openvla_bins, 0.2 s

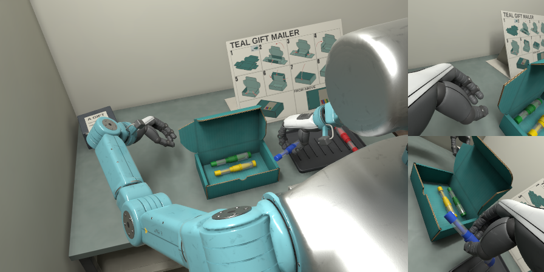R 248 33 1009, -4 73 68, -73 -48 48, 15, tips 15 32 124, 21 63 125, 4 62 126. L -99 12 1049, 76 48 44, 3 65 -76, 14, tips 15 -32 124, 21 -61 126, 4 -61 126. Base. Camera 1666, -7 -74 -67

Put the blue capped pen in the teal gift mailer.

104 136 121 128 147 149 1 128 128 128 128 128 128 128 128 128 128 128 128 128 128 128 38 128 128 128 128 128 128 128 128 128 128 128 128
